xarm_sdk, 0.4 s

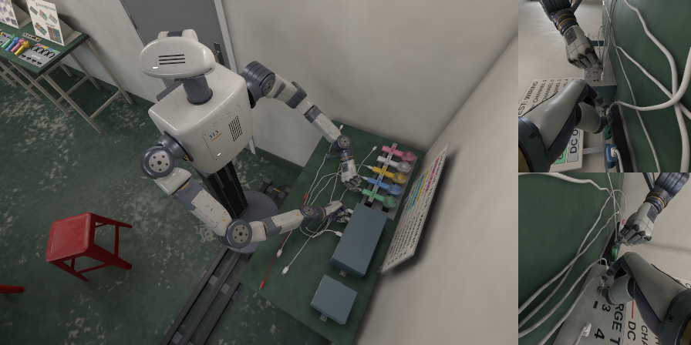R 548 197 50, 78 24 -58, -28 96 2, 2, tips 15 36 124, 16 60 125, 6 45 62, -10 43 56, -22 41 51. L 508 355 51, 79 7 -61, -23 96 -18, 2, tips 16 -34 124, 17 -56 125, 7 -46 63, -10 -44 55, -23 -42 50. Base. Camera 647 -280 1214, -41 30 -86, 73 68 -11
right.set_servo_cartesian([547.7, 197.1, 49.5, 177.8, 54.7, -165.8])
right.set_gripper_position(14)
right.move_thumb(15.2, 35.8, 123.7)
right.move_index(15.7, 59.8, 125.4)
right.move_middle(6.5, 45.0, 62.2)
right.move_ring(-10.3, 42.7, 55.6)
right.move_little(-21.8, 41.3, 50.7)
left.set_servo_cartesian([508.3, 355.1, 51.1, -163.2, 50.6, -153.5])
left.set_gripper_position(17)
left.move_thumb(15.7, -34.1, 123.7)
left.move_index(16.9, -56.5, 125.5)
left.move_middle(6.6, -45.6, 62.6)
left.move_ring(-10.5, -43.6, 55.4)
left.move_little(-22.5, -41.6, 50.2)
base.move(0.0, 0.0, 0.0)

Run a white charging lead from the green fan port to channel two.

right.set_servo_cartesian([547.6, 197.2, 49.6, 177.8, 54.7, -165.7])
right.set_gripper_position(0)
right.move_thumb(18.2, 70.1, 106.7)
right.move_index(23.6, 22.7, 104.3)
right.move_middle(6.5, 45.1, 62.2)
right.move_ring(-10.5, 43.0, 55.2)
right.move_little(-21.1, 40.5, 51.3)
left.set_servo_cartesian([512.1, 355.9, 51.3, -157.3, 49.6, -149.0])
left.set_gripper_position(0)
left.move_thumb(17.6, -51.1, 117.8)
left.move_index(19.0, -40.4, 119.1)
left.move_middle(6.6, -45.7, 62.8)
left.move_ring(-10.6, -43.7, 55.0)
left.move_little(-21.6, -42.3, 50.6)
base.move(0.0, 0.1, 0.0)
